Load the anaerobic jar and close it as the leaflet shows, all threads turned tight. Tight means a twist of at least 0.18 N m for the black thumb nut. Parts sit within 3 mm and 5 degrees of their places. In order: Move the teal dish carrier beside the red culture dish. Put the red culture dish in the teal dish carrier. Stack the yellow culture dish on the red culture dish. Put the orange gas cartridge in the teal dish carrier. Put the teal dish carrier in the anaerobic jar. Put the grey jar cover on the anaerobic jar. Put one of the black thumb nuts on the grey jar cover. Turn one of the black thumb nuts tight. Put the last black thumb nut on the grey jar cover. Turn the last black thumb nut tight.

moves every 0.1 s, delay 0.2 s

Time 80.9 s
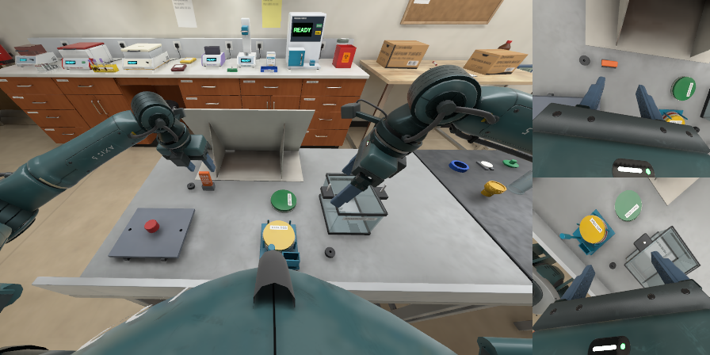C545 R542577316474596513553502585100e621538276 L450595348509595530599494490055e388562286

R525490508503535503500 L496502502
R526491508504535502500
R527493507504534502500
R527494507504534501500
R525495506504532500500
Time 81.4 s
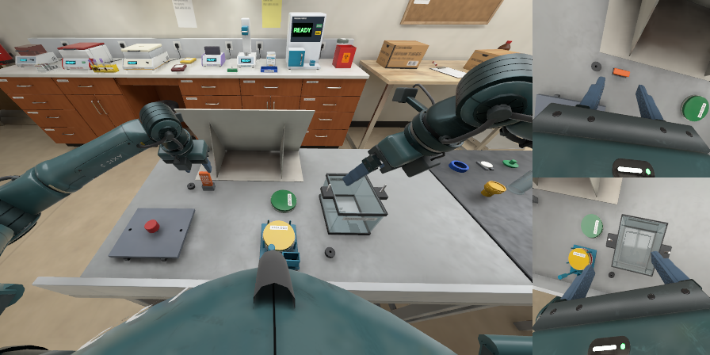C545 R556572321485593535593502536100e627537265 L446597351500593536600500499055e388563286

R520496505504525500500e501495496
R515498503503517500500
R508499502501509500500
hold
hold
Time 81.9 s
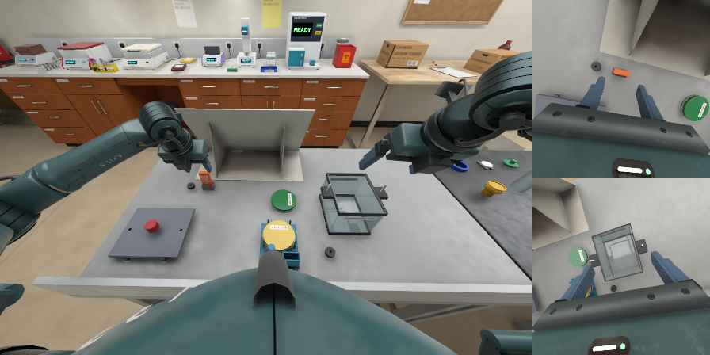C545 R567569323502590544600502491100e629535261 L446597351500593536600500499055e388563286

hold
L500510506
L499520511500501500500
L499525512499502500500
L499524511
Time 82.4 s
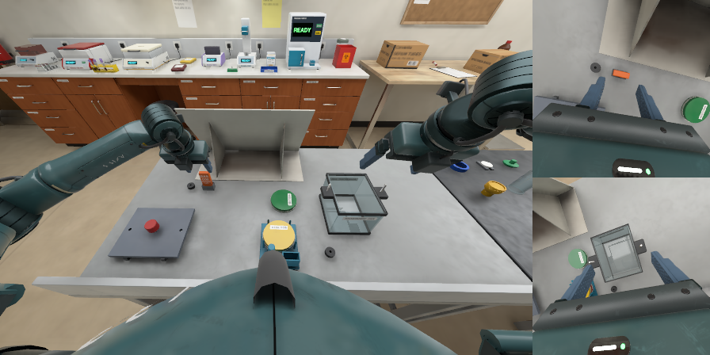C545 R567569324503590544599502490100e629535262 L446598352500593536600500499055e389563286

L500523509
L501520507
L500511505
L500504502
hold
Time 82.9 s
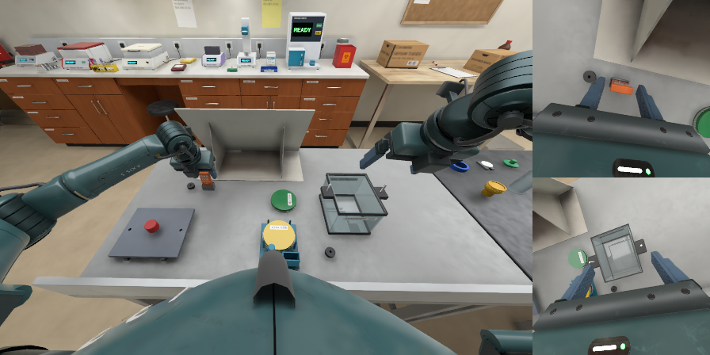C545 R567569323503590544599502490100e629535262 L446611357501594535600500497055e391568287

L500500499500500500473
hold
hold
hold
hold
hold
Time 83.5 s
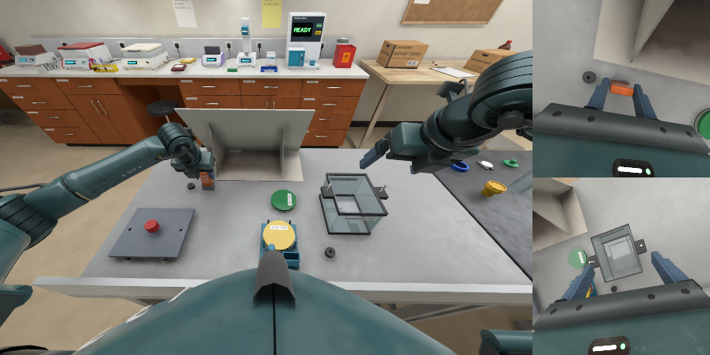C545 R567569323503590544599502490100e629535262 L446612357501594535600500497037e391568287

hold
L500500501500500500494
hold
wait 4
L500489499
L501478499
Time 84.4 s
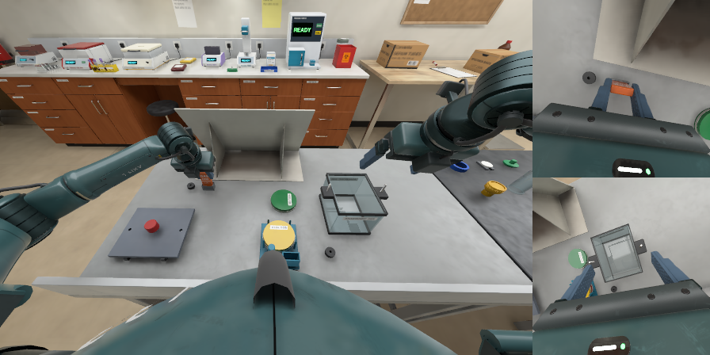C545 R567569323503590544599502490100e629535262 L446612358501594535600500497033e391568287

L502471499
L505471498
L511478496
L518486493
L526493490
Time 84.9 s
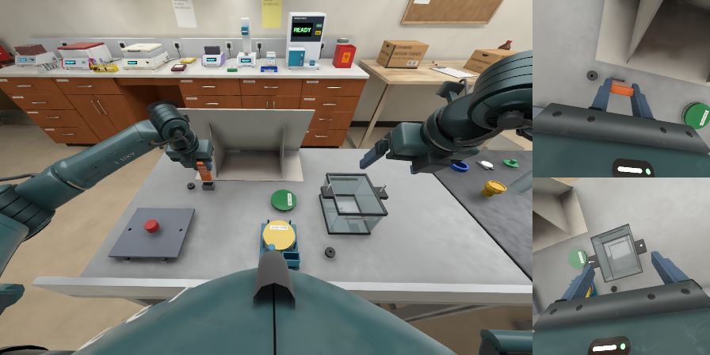C545 R567569323503590544599502490100e629535262 L448600357501593536600500497033e391564289

L531498488
L529501489
L521503492
L511503495
hold
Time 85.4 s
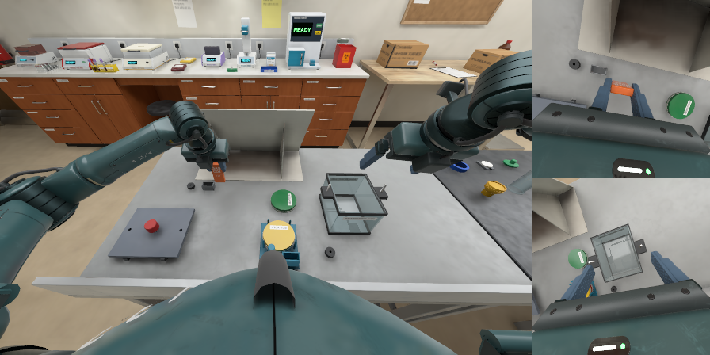C545 R567569323503590544599502490100e629535262 L460597352501593536600500497033e398565294

L500500500500500499500
hold
B499500500
B492499500
B478498500
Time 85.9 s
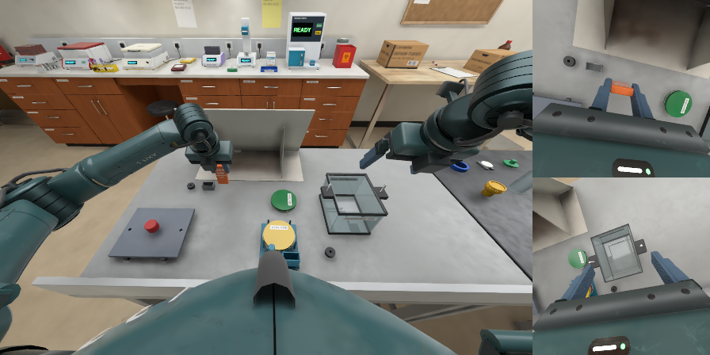C545 R567569323503590544599502490100e629535262 L463598351501593536600499497033e399566295

B463497501
B450496501
B443495501
B441495501
B445496501
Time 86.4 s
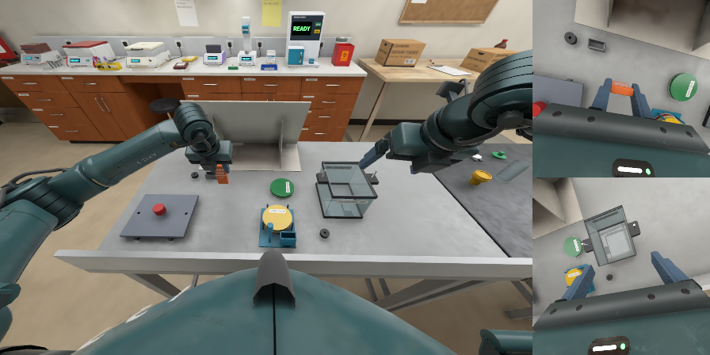C545 R567569323503590543599502490100e629535265 L463598351502594535600499497033e399566298

B454497501
B467497501
B482498501
hold
R500501502
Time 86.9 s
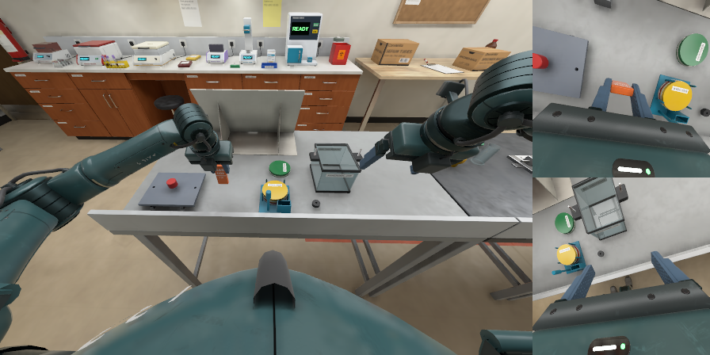C545 R567569324503590544599502490100e629535262 L463598351501593536600499497033e400566295

hold
hold
hold
hold
hold
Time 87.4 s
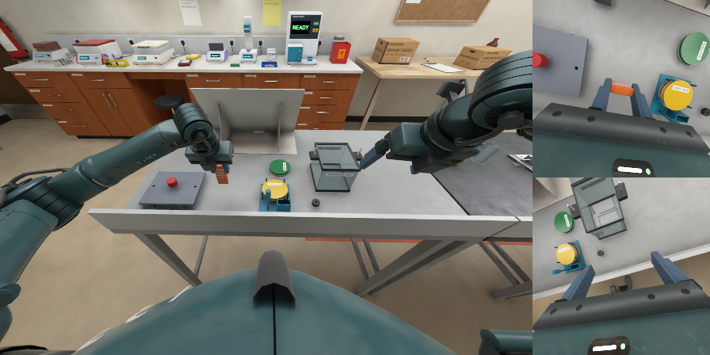C545 R567569323503590544599502490100e629535262 L463598351501593535600500497033e399566295

L503488492
L506476482
L512466474
L517461470e505475512
L525461468e508461517
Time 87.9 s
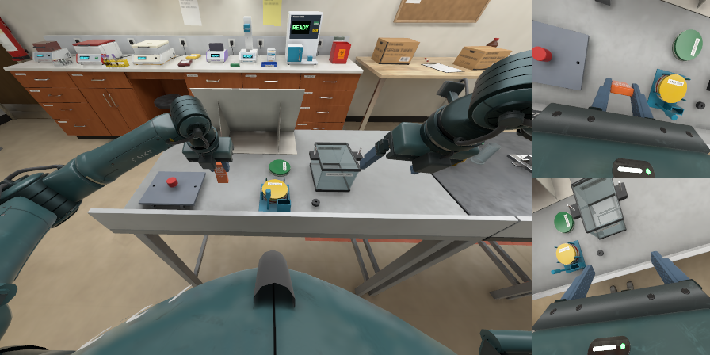C545 R567569323503590544599502490100e629535262 L465591346501593536600500497033e399564295

L531466467e515456519
L539475469e524457520
L545484472e533458520
L550496477e538460517
Re501501500 L552507484e543466514
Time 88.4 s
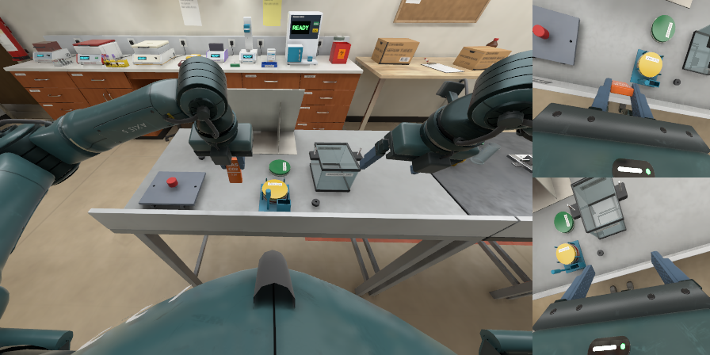C545 R567569323503590544599502490100e629535262 L481574330501593536600500497033e407546304

L549520493e545486512
L544531501
L535541510
L527543516
L518538516
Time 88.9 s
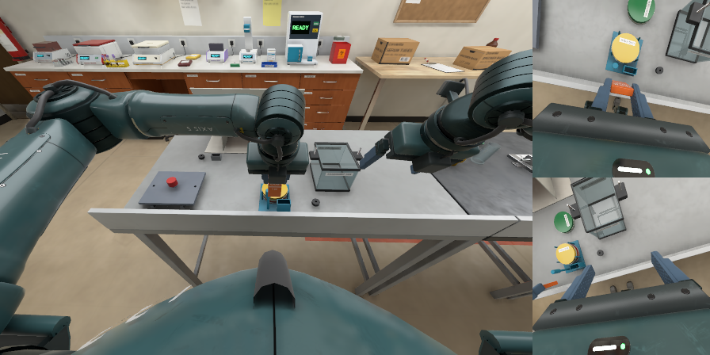C545 R567569323503590544599502490100e629535262 L506583325500593535600501498033e429534312

L511528513
L504515508
hold
hold
hold
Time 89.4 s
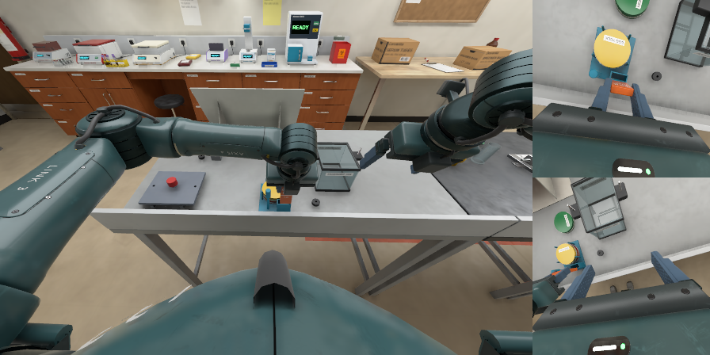C545 R567569323503590544599502490100e629535262 L513597331501593536600500497033e437543313

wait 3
L500505506500501501500
L499509511501502501500
L499507509
L499502504501501500500
hold
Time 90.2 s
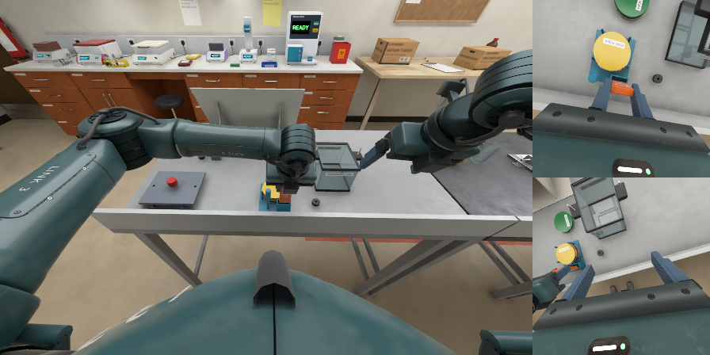C545 R567569323503590544599502490100e629535262 L513599333501593536600501496033e437544313

hold
L501501500
L501503500
L500505499
L500506500
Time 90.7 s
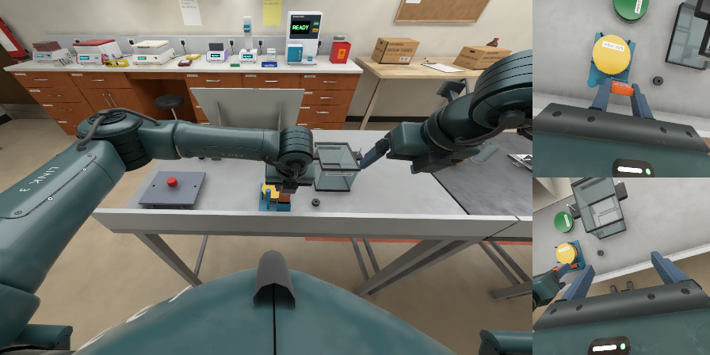C545 R567569323503590544599502490100e629535262 L513600334501593537600501495033e437544313

L500506500
L500506500
L500506500
L500506500
L500506500
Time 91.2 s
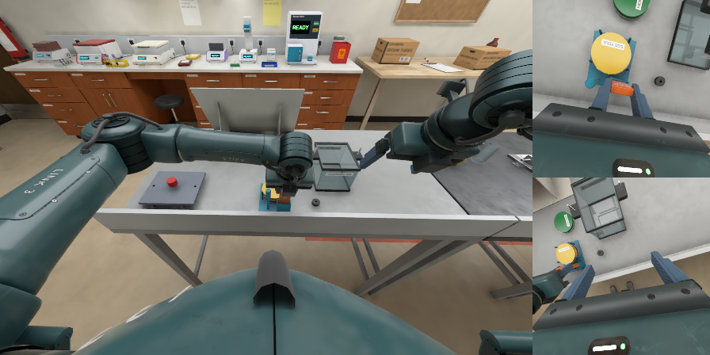C545 R567569323503590544599502490100e629535262 L513603334501593537600501495033e437546313

L500506500
L500505500
L500505500
L500506500
L500506500
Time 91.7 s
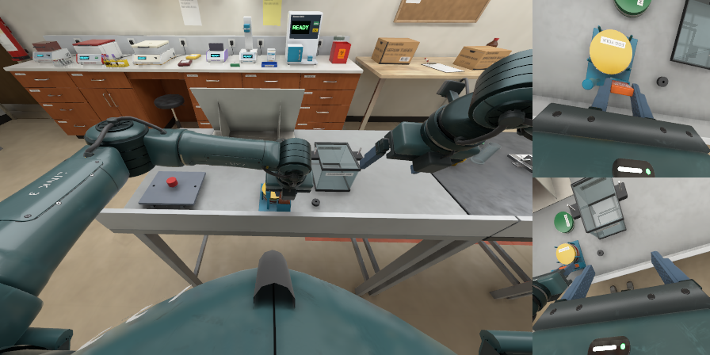C545 R567569323503590544599502490100e629535262 L513606334501593537600501495033e437548313

L500506500
L500506500
L500505500
L500504500
L500504500
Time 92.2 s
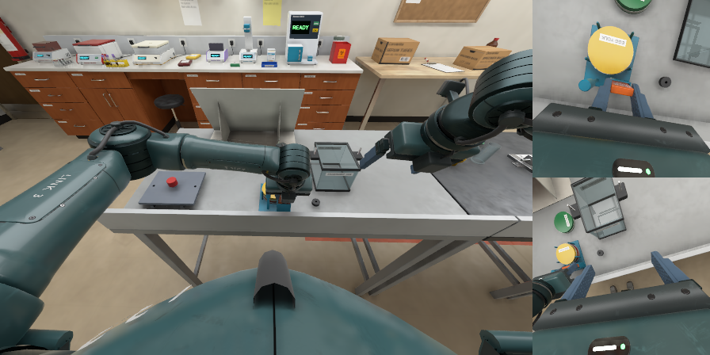C545 R567569323503590544599502490100e629535262 L513609334501593537600501495033e437549312

L500504500
L500504500
L500500500
hold
hold
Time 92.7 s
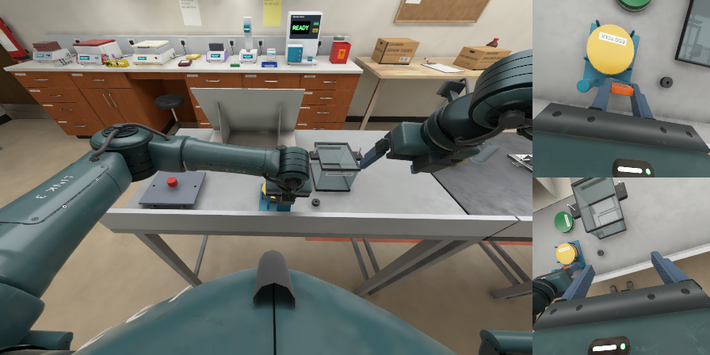C545 R567569323503590544599502490100e629535262 L513611334501593537600501495033e438550312

hold
hold
hold
L500500501500500500510
hold
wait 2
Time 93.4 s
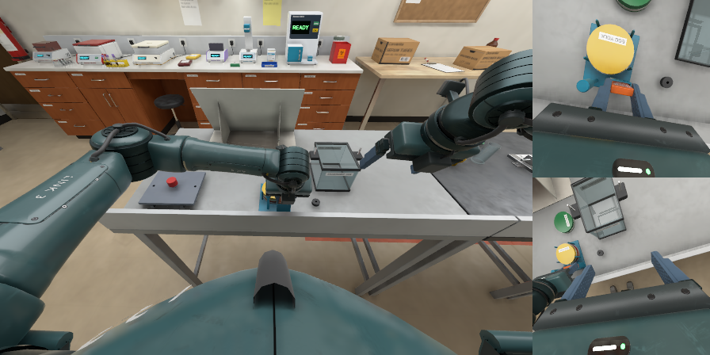C545 R567569323503590544599502490100e629535262 L513611334501593537600501495037e437550312

hold
hold
hold
hold
hold
